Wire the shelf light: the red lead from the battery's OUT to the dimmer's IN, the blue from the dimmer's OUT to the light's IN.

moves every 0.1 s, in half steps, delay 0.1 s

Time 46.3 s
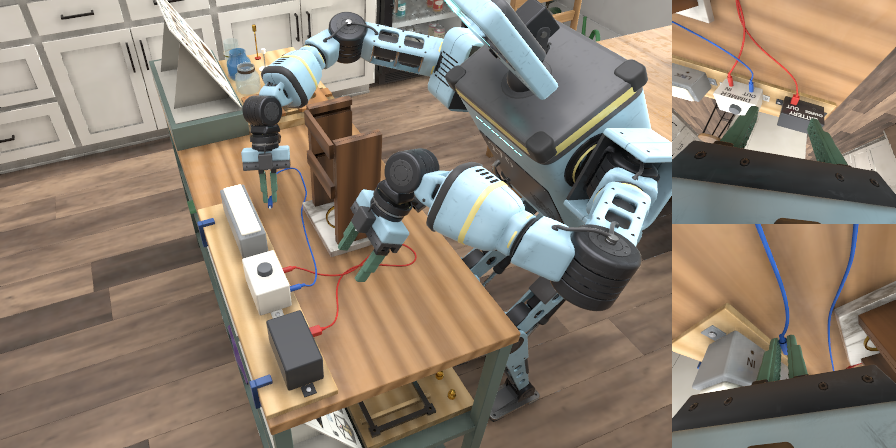C542 R455718509503591458600500508010e503650589 L502687427453588490537509408070e589649386

hold
R502498501499514497500
R502498501499528493500
R501498503497536492500
R501498503497538492500
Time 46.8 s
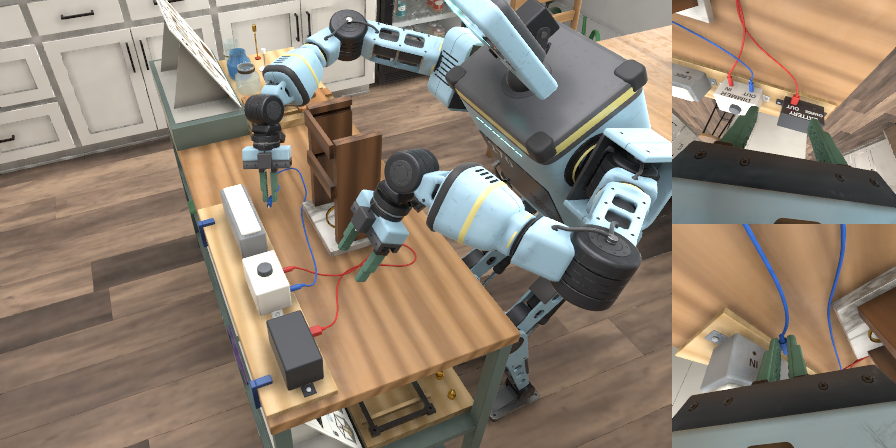C542 R455717510499590457599495487010e503649591 L502687427453588490537509408070e589649386

R501498503495538491500
R501498503495538491500
R503498504494538489500
R504496502493538490500
R503498504493538490500
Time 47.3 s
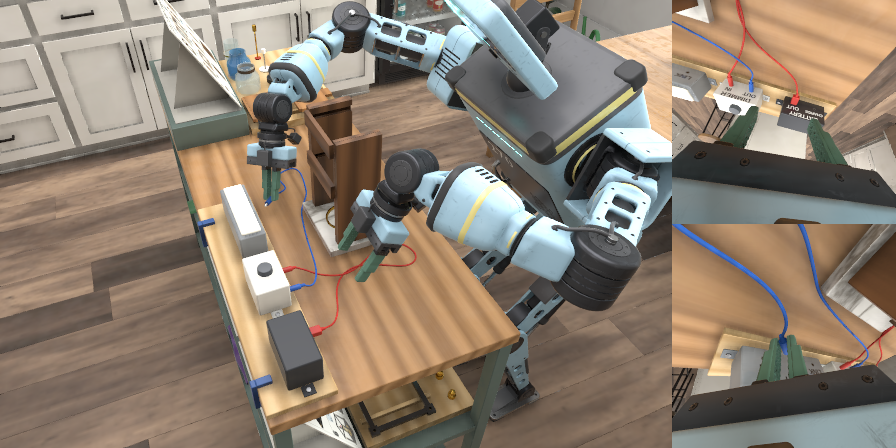C542 R456717510492589454589486457010e505645594 L502687427453588490537509408070e589649386

R503498504493538490500
R501500503493536490500
R502502501492536489500e504498511
R499502497492536489500
R497502496490538489500e503496504
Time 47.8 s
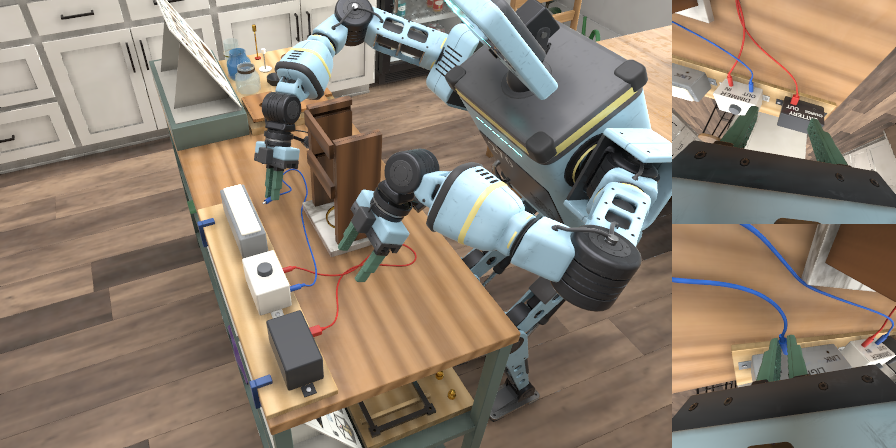C542 R456717511484587453567475431010e507642596 L502687428454588490537509408070e589649386

R495502496490538489500e500504504 L500500500
R495504496490536489500
R494502495489534490500e501500503
R495500496490530493500e499508506
R497504496494518495500
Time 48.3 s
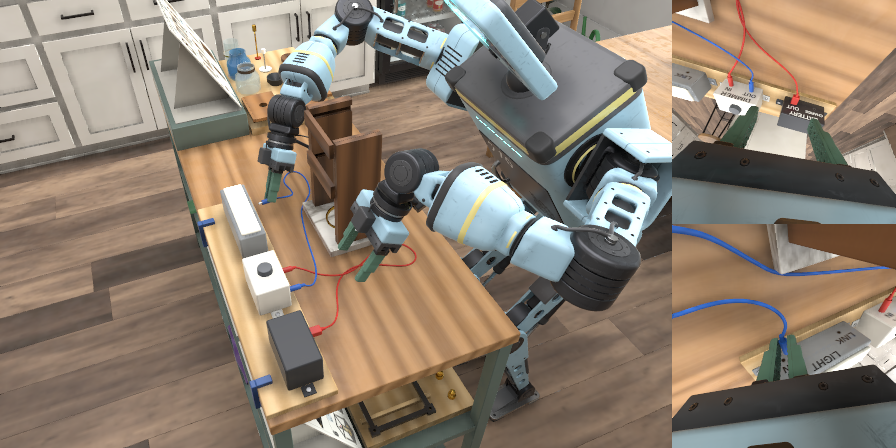C542 R455718509476584451538461416010e507643597 L502687428453588490537509408070e588649386

R495502496
R495502496
hold
R498502499
hold
hold
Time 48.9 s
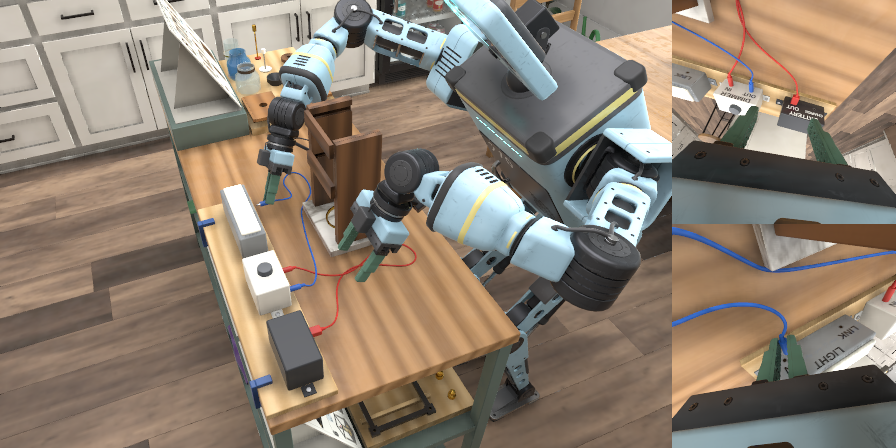C542 R454718509476584451537461416010e506644596 L502687428453588490537509408070e588649386

R500500500500502500500
hold
hold
hold
R492502503501500498500
R484504506501502498500
